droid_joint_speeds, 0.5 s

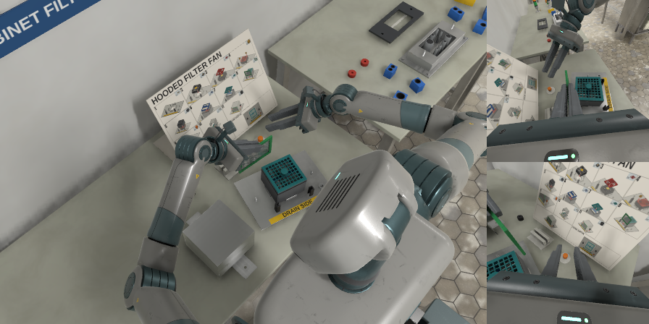R joints -10 61 -7 108 -106 34 -22, 560 -428 120, 66 40 -64, 52 -85 0, 31. L joints 43 -3 -57 89 -118 69 -31, 501 -290 193, -10 -76 -64, -99 13 0, 4. Torso joints 924. Camera 16 247 1273, 37 -37 -85, -72 -70 -1

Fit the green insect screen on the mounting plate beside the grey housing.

[0.01, 0.00, 0.00, 0.00, 0.00, 0.00, 0.00, 0.76, -0.21, -0.04, -0.22, 0.29, -0.17, 0.05, 0.11, 1.00, 0.001]
